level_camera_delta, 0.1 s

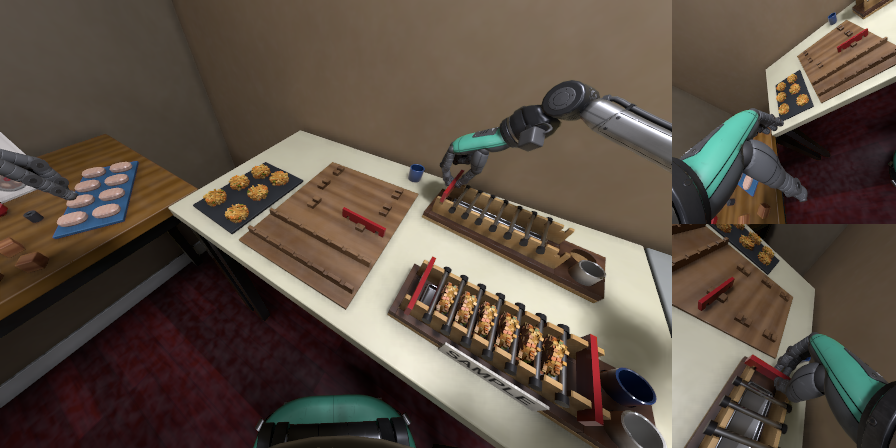R 284 326 436, 3 100 1, -76 1 65, 4, tips 15 37 124, 24 55 125, 6 56 125, -10 42 56, -22 42 51. L -403 203 190, 1 100 0, -41 0 -91, 96, tips 15 12 123, 21 -106 124, 4 -106 125, -13 -107 122, -28 -104 102. Base. Camera 423, 0 74 67, 100 0 0

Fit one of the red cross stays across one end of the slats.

R500505500500500500496t501509497i499495498m500495498r500500500l500500500 L500500500 B500500500
